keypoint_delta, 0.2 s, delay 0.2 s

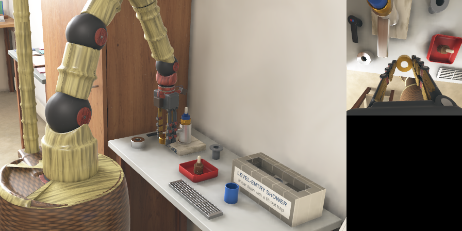R -7 707 1636, 1 100 0, 67 0 -74, 47. Base. Camera 810, 1 36 93, 100 -3 0

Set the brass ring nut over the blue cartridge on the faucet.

R521421548506499495495499508 B500500500
